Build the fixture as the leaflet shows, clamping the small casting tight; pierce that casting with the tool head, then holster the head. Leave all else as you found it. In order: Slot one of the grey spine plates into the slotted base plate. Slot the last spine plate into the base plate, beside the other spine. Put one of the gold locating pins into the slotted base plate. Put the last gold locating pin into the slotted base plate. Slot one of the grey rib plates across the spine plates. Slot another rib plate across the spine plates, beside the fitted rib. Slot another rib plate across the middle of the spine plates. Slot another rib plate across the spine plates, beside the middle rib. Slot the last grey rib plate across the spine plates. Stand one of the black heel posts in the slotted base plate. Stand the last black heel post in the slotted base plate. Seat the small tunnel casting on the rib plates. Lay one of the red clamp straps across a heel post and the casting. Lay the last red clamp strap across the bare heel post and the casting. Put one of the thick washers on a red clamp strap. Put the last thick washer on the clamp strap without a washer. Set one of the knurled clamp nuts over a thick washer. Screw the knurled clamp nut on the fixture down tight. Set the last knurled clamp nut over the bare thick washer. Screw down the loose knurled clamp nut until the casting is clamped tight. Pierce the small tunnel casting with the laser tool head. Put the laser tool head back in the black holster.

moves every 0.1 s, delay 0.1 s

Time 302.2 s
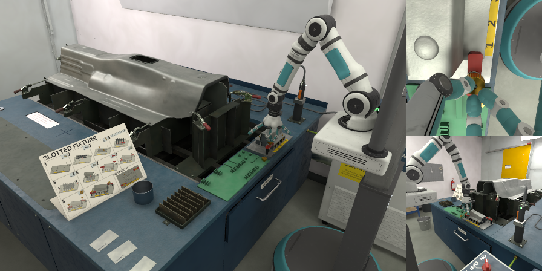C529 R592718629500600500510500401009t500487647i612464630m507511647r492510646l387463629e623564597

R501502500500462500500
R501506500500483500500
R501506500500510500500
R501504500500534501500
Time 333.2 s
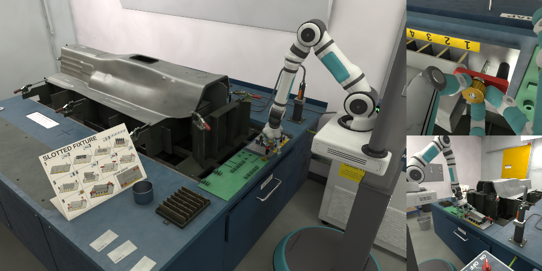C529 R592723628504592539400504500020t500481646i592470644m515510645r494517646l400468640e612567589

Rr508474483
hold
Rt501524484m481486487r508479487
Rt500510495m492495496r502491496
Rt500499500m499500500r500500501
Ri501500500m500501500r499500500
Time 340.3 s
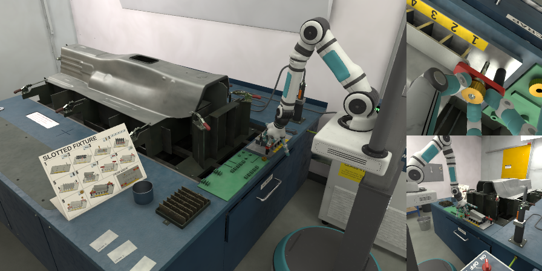C529 R593723628488592537409505459024t500481647i613464629m511516648r487517647l389464631e616566592

Rt500522486i494502505l507503506
Ri494502505l508503506
Ri494502505l507502505
R501499500501501500500i494502505l506502504
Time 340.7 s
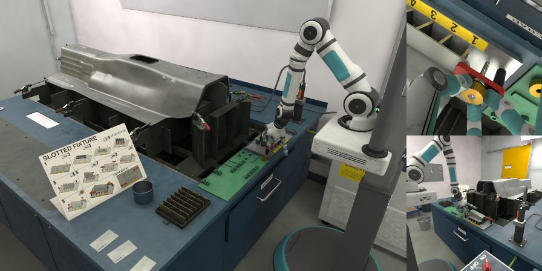C529 R593724628488592537409505459021t500482646i605466636m510515647r488516647l398467638e616566592

R501499500501506500500i494502504l507502504
R501499500500513501500
R500499500500519501500i497501502m487484488l507502504
R500499500500523500500t500524484i495501503m484482486r514480486l507502504
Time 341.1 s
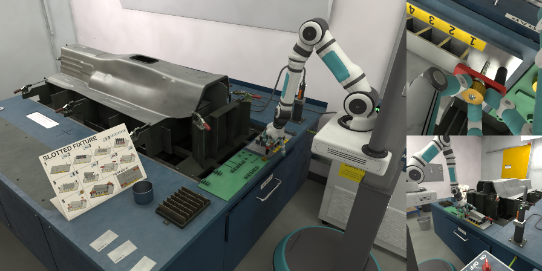C529 R593723628492592539404504471021t500482646i599468640m512514646r489517647l404469642e615566591

R501499500500522500500t500528481m481481484r513478484
R501499499500518500500t500530478i497501502m478480481r513475482
R501499499500511500500i498501501m476482481r510475483
Rm475483481r509474483
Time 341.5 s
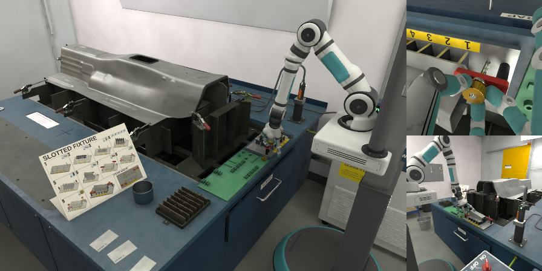C529 R592723628504592539400504499021t500482646i595469643m515511646r494517646l410471645e612567589

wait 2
Rt500518489i499500500m485490491r506486492
Rt500502499i501500500m498499499r501498499
Rt500499500i501500500m500501500r499500500
R502500499r499500500
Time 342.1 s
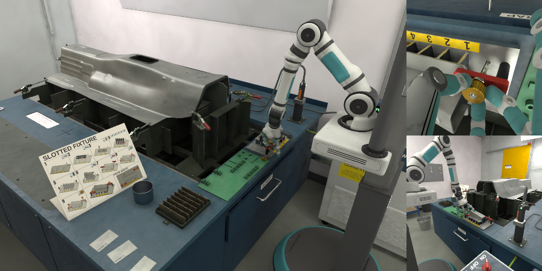C529 R592723628504592539400504500023t500480647i594469643m516511646r494518646l410471645e612567589

Rt500500499i499500500m500501500r499500500
Rt500500499
Rt500496499m503504500r498502499
Rt500494500i510497494m502508500r494503499l489496494
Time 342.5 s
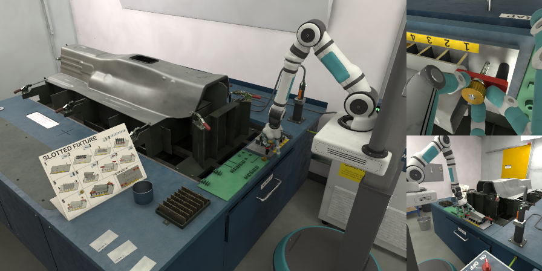C529 R593723628504592539400504501026t500479646i593470644m517512646r492520646l410471645e612567589

Ri513496492m500508500r492503499l484495490
Ri515495489m499505501r495501501l484495489
Ri510497491m498503501r498499501l488496490
Ri507498494l492497493
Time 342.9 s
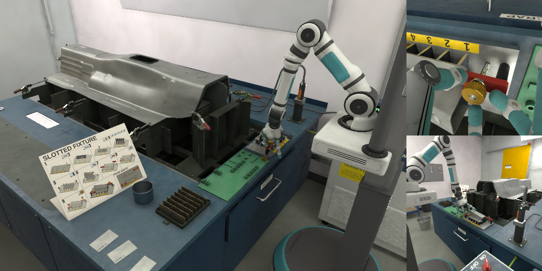C529 R593723628504592539400504501037t500473647i607465634m516520646r485522646l393465634e612567589

Rt500501500i504499497r500499500l495498495
Ri504499496m499501500
Ri503499497l498500499
hold
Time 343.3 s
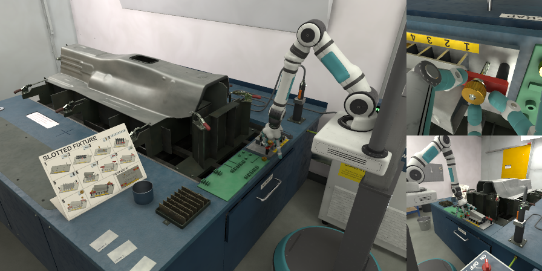C529 R593723628504592539400504501036t500474647i611464631m515521647r485521646l388463630e612567589

hold
R501499500500498500500
R502499500500493500500
R502499500500486500500
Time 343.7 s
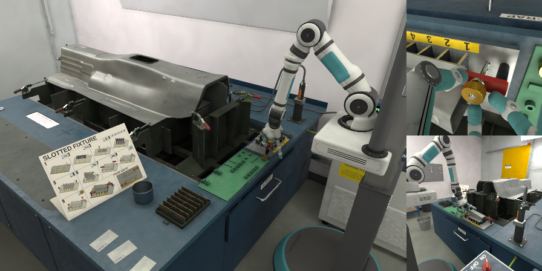C529 R593723628503592540400505496036t500474647i613464629m515521647r485521646l387464629e612567589

R503499500500480500500
R503499500500476500500
R502499500500479500500
R502499500500485500500
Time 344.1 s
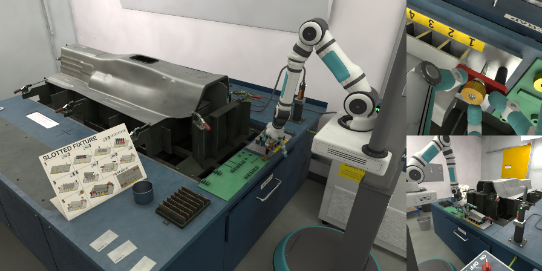C529 R593723628492592539405505469035t500474647i613464629m515521647r485521646l387464629e614566591

R501499500500491500500
Rt500501500m500499500r500499500
Rt500505500m498496500r502496500
hold
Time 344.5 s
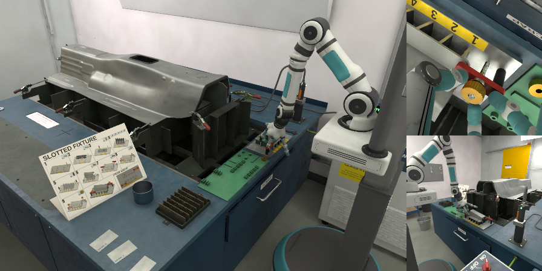C529 R593723628488592538409505458035t500475647i613464629m515521647r485521646l387464629e616566592

Rt500505500m497496500r503496500
Rt500505500m497496500r503496500
Rt500505500m497496500r500500499
Rt500500499m497496500
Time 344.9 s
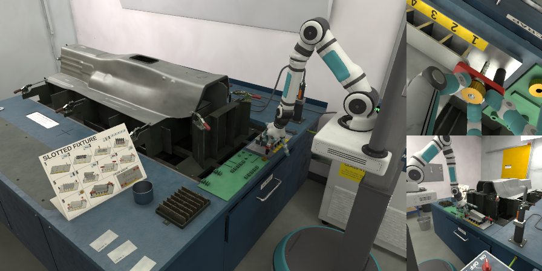C529 R593723628488592538409505459025t500481647i613464629m512516647r487518647l387464629e616566592

Rt500505497m498496498r503495498
R501500501t500517490i496501504m492488491r510486492l503501502
Rt500524485i494502505m488483487r514481488l506502505
Rt500523486i494502505l506502505
Ri494502505l506502505
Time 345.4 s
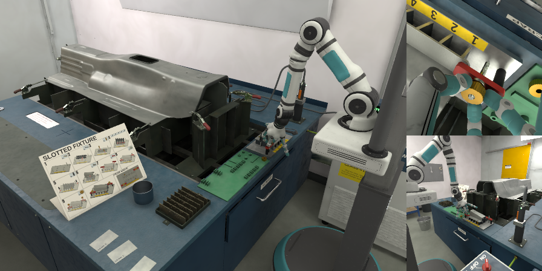C529 R593723628488592538409505459021t500482646i608465633m510514646r489517646l391465633e616566592

R501499500500501501500i494502505r511482489l506502505
R501499500500506501500i494502505l506502504
R501499500500513500500i494502504l506502504
R500499500500519500500r511481488l507502504
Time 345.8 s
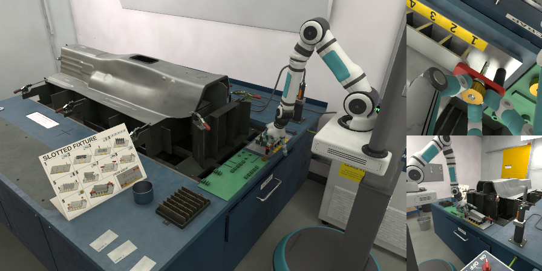C529 R593723628490592538407504464021t500483646i602467638m511514646r489517646l399467638e615566591

R500499500500523500500i497501502m487485488l507502504
R500499500500522500500t500525483i495501503m483484486r510479487l507502504
R501500500500518500500t500528480m480483484r510477485l507502504
R501500499500511500500t500531477i497501502m477483482r509475484
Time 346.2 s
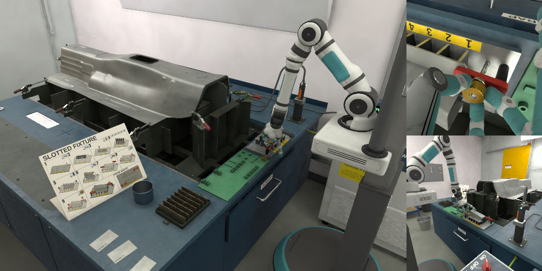C529 R592723628500592539400504491021t500482646i598468641m514511645r492517645l406469642e613567590

Ri498501501r508474484
Rm476485483
Rt501531477r507474484
Rt501526483m481486487r508479488
Rt500510494m492495496r502491496
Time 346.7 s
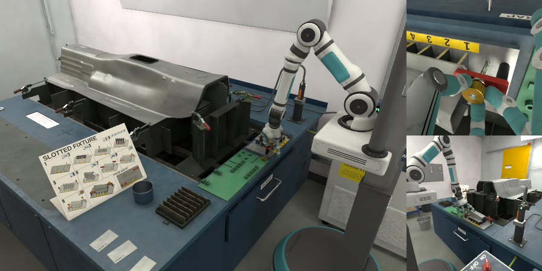C529 R592723628504592539400504500021t500482647i593470644m515511645r493518645l410471645e612567589

Rt500499500m500500501r500500501
R502500499m500501500r499500500
Rr499500500
Rt500500499m500501499r500500499
Rt500498499m501502499r499501499
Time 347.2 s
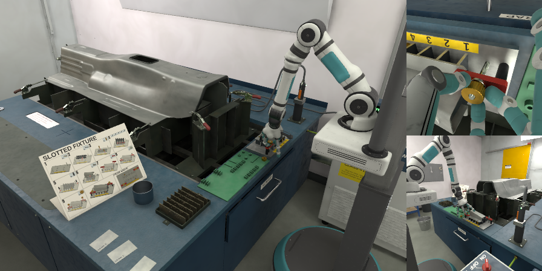C529 R593723628504592539400504501025t500480647i593470644m516512645r492520646l410471645e612567589

Rt500494499i506498497m502506500r496503499l493498496
Rt500494500i512496492m502509501r493503500l487496492
Rt500497501i514495490m500507502r493502501l485495491
Rm499504501r496500501l485495490
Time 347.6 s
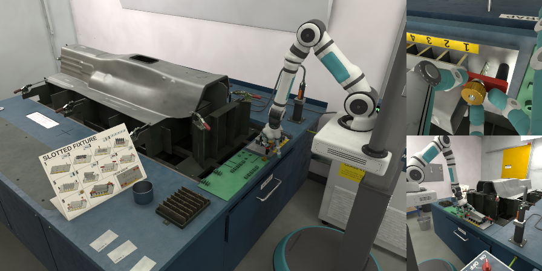C529 R593723628504592539400504501036t500474646i603466638m517519646r486522646l399467639e612567589

Ri508498493r499499501l490497492
Ri506498494m499501501l494498495
Ri504499496
hold
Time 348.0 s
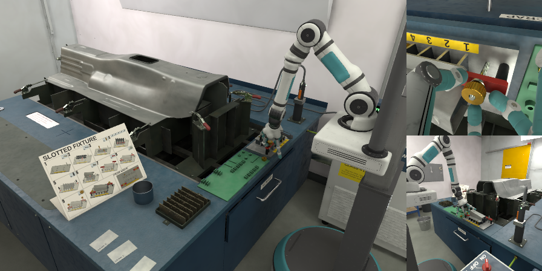C529 R593723628504592539400504501036t500474647i608465633m516521646r485522647l391465633e612567589

R501499500i506498494l496499497
R501494500m500501500l497499497
R502488500
R502480501497500500500i504499496
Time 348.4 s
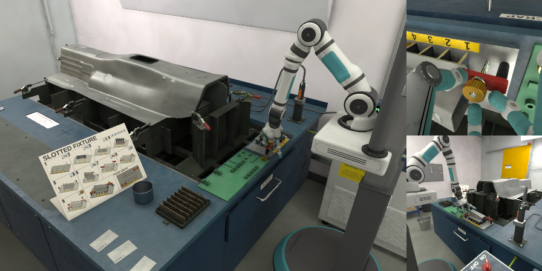C529 R593722628504592539400504501036t500474647i610464632m515521647r485522647l388464630e612567589

R502476502494500500500
R502479502492501501500
R501486501491500501500
R501489501490500501500
